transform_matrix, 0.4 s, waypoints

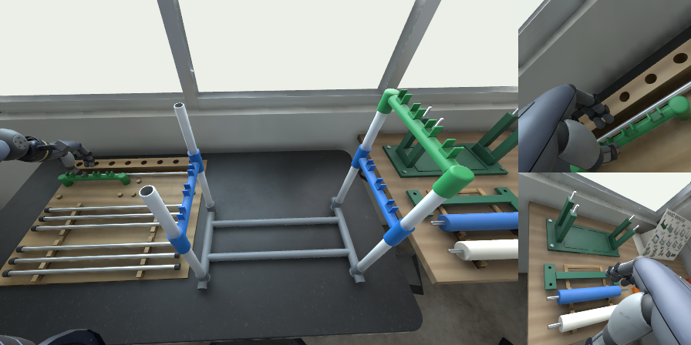R 380 -440 343, 0 0 -100, 88 -48 0, 96, tips 15 -12 123, 21 106 124, 4 106 125, -13 107 122, -28 104 102. L 549 623 85, 0 1 -100, -99 -14 0, 27, tips 15 -26 125, 24 -68 126, 7 -68 125, -10 -40 66, -21 -39 60. Base. Head 6 49. Camera 128 8 611, 66 6 -75, 10 -100 0
right matrix: 0.482 0.876 -0.002 0.380 0.876 -0.482 0.002 -0.440 0.000 -0.003 -1.000 0.343; gripper: 0.096; thumb: 0.015 -0.012 0.123; index: 0.021 0.106 0.124; middle: 0.004 0.106 0.125; ring: -0.013 0.107 0.122; little: -0.028 0.104 0.102
left matrix: 0.140 -0.990 -0.003 0.549 -0.990 -0.140 0.005 0.623 -0.005 0.002 -1.000 0.085; gripper: 0.027; thumb: 0.015 -0.026 0.125; index: 0.024 -0.068 0.126; middle: 0.007 -0.068 0.125; ring: -0.010 -0.040 0.066; little: -0.021 -0.039 0.060
base: 0.000 0.000 0.000
head: 0.098 0.851

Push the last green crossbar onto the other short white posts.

right matrix: 0.481 0.876 -0.003 0.381 0.876 -0.481 0.002 -0.440 0.000 -0.003 -1.000 0.343
left matrix: 0.131 -0.991 -0.003 0.548 -0.991 -0.131 -0.004 0.622 0.003 0.004 -1.000 0.043; thumb: 0.014 -0.026 0.124; little: -0.021 -0.039 0.059
head: 0.100 0.850
